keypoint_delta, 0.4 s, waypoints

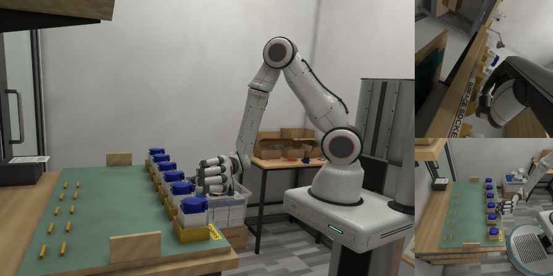R -51 321 841, -93 9 -35, 34 -13 -93, 0, tips 25 54 154, 26 80 157, 9 62 105, -14 57 94, -30 56 85. Base. Camera 380, 1 19 98, 100 -5 0

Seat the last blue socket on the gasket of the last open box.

R496501498t500500500i500500500m500500500r500500500l501500500 B500500500
